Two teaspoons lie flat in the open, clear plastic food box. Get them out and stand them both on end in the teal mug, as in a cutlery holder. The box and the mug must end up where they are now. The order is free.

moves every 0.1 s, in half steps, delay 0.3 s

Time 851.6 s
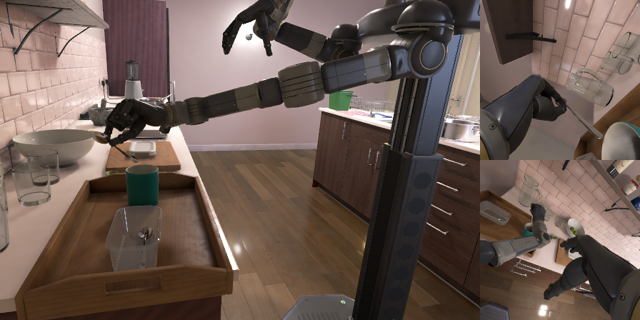C515 R504482479500600500401500490096t515488623i521606624m504606625r487607622l472604602e524454556 L428536424465555424576564511000t515460624i516447625m506456567r490458560l479460555e534501431

L517522513502502501500
L521532519502504504500
L523534520502504504500
L527536524500504503500
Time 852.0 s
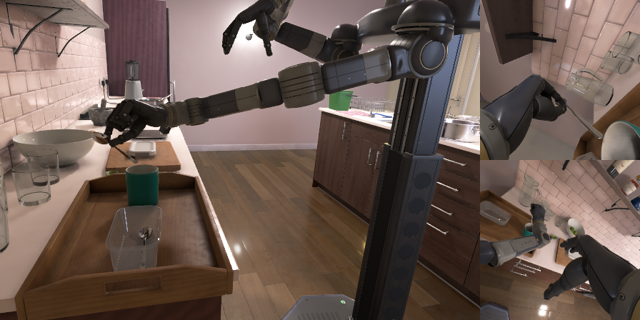C515 R504482479500600500401500490096t515488623i521606624m504606625r487607622l472604602e524454556 L429538425465555424576564511000t515460624i516447625m506456567r490458560l479460555e535503430

L528532526500502503500
L528528532e502512514
L529522538e501508516
L528518536
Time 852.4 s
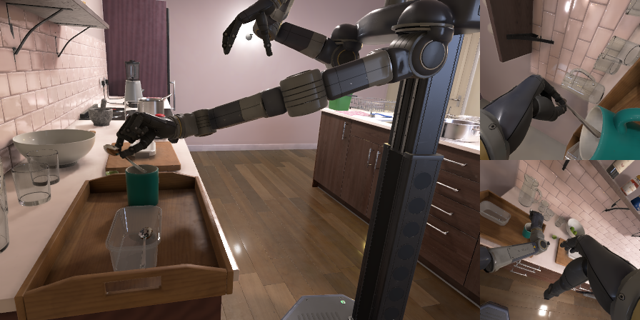C515 R504482479500600500401500490096t515488623i521606624m504606625r487607622l472604602e524454556 L433546430461555426575565509000t515460624i516447625m506456567r490458560l479460555e536508430

L526514532500500500500
L519510525
L513508515
L511504511
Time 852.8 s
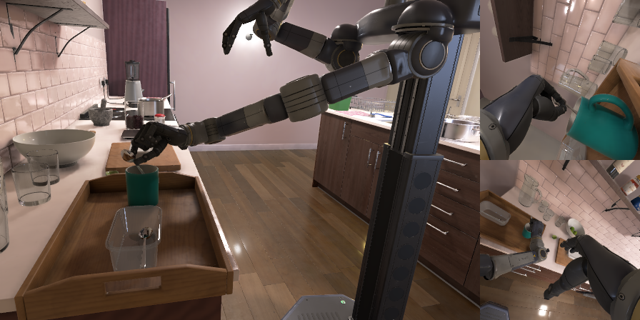C515 R504482479500600500401500490096t515488623i521606624m504606625r487607622l472604602e524454556 L439552437461555426575566509000t515460624i516447625m506456567r490458560l479460555e537510432

L508502509
L505500506
hold
hold
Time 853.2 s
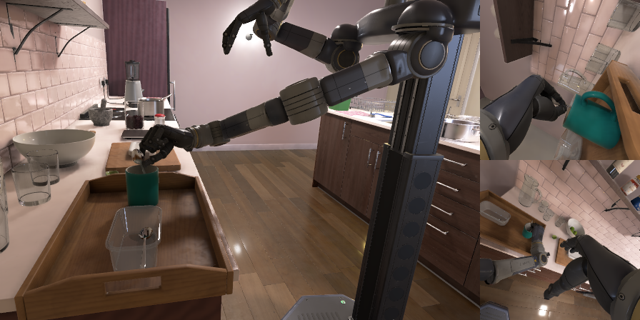C515 R504482479500600500401500490096t515488623i521606624m504606625r487607622l472604602e524454556 L441553441461555426575566509000t515460624i516447625m506456567r490458560l479460555e537511433

hold
L503496500t500498499i500502499
L503494500t500501500i500501500
L503494500t500502500i500498500
L503494500t500503500i500497500
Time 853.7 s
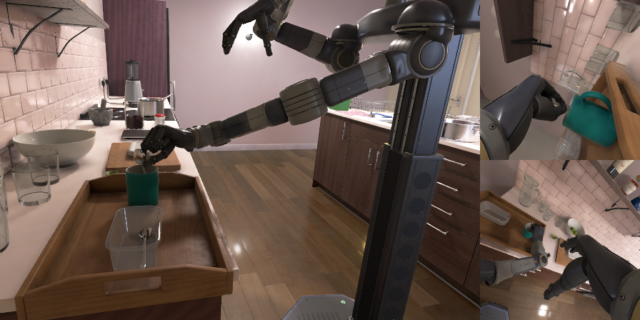C515 R504482479500600500401500490096t515488623i521606624m504606625r487607622l472604602e524454556 L441554441461555426575566509000t515460624i516447625m506456567r490458560l479460555e537511433

L503494500t500503500i499495500
L503488502t500506500i499492500m500500502r500500501l500500501
L509472512m500501503r500501503l500500502
L514454518t500504500m500500505r500501504l500500503
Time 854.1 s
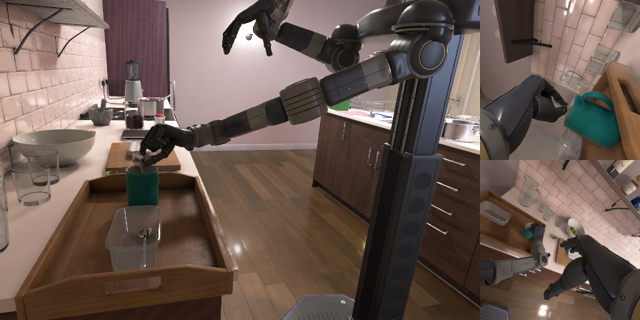C515 R504482479500600500401500490096t515488623i521606624m504606625r487607622l472604602e524454556 L441553441461555426575566509000t515464624i516444625m506456568r490458560l479460555e537510433

L519440517506498499500m500501503r500501503l500500502
L522438507512494497500m500500502r500500502l500500502e493468480
L518462476519488495500m500500502r500500502
L513490447525484491500
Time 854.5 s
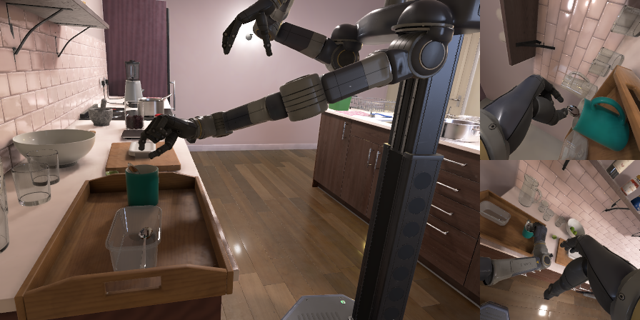C515 R504483479500600500401500490096t515488623i521606624m504606625r487607622l472604602e524454556 L444544444461556427575565511006t515469624i516438625m506457572r490460564l478460557e536507430

L508504433527482491500l501500501
L508506433529482492500
L511506433530482490500e515498464
L511504433530484490500l500501501e515496464
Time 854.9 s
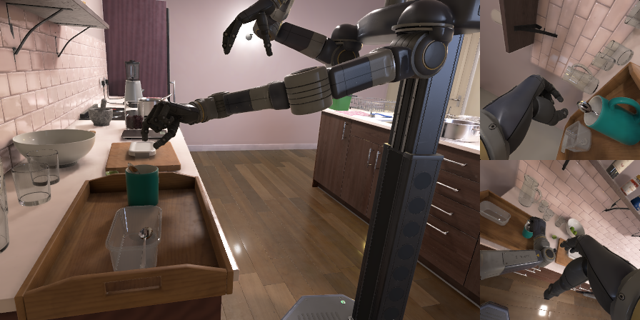C515 R504482479500600500401500490096t515488623i521606624m504606625r487607622l472604602e524454556 L447540435472571435576558530006t515469624i516438625m506457574r490460566l478460559e538504422

L508504433529484492500e514494468
L510508432529482492500
L510514432529482492500
L511522433527482491500
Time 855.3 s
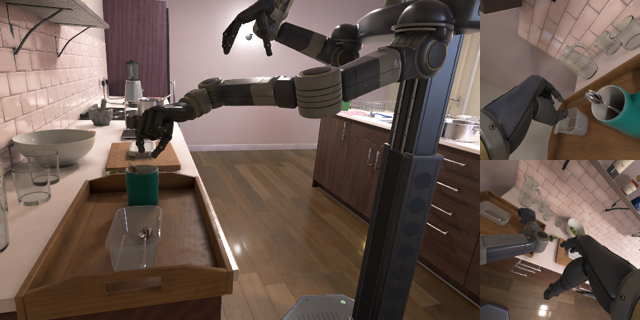C515 R504482479500600500401500490096t515488623i521606624m504606625r487607622l472604602e524454556 L449542421485585450574543551007t515469624i516438625m506457574r490460566l479461560e541503414

L511526433527482491500
L511526433529484492500
L511526433529484492500
L511526433529482492500e498490496
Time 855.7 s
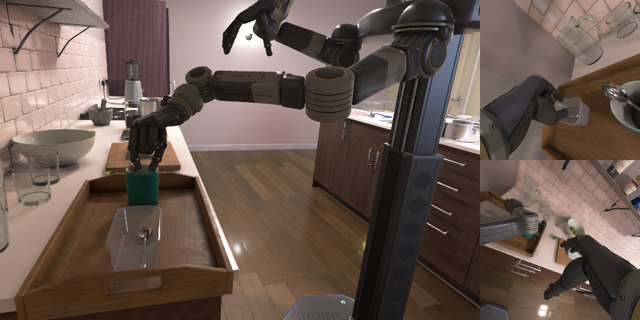C515 R504483478500600500401500490096t515488623i521606624m504606625r487607622l472604602e524454556 L451548406497595469568524569007t515469624i516438625m506457574r490460566l479461560e545505409

L510524435529482492500
L509522439526484492500
L509518456519490495500
L507510475511494496500
